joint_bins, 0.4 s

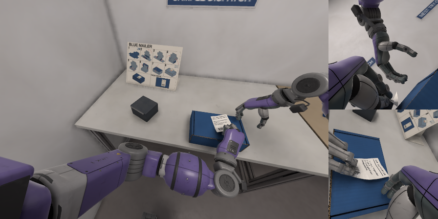R joints 94 62 -81 92 92 -65 -24, 496 -289 990, -14 -20 -97, 61 75 -24, 64, tips 15 7 125, 21 86 125, 4 86 125, -12 87 122. L joints 55 -3 -93 89 -59 -80 78, 442 -199 973, 87 -6 -50, -46 31 -83, 0, tips 15 -42 124, 24 -49 125, 6 -49 125, -10 -44 55. Torso joints 490. Base. Head 12 47. Camera 132 17 1382, 67 14 -73, 21 -98 0

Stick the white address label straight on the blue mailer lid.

128 128 128 128 128 128 128 170 128 128 128 128 128 128 128 128 128 128 128 128 132 137 133 143 139 148 93 0 128 131 129 128 126 129 128 126 129 128 128 128 128 128 128 128 128 128
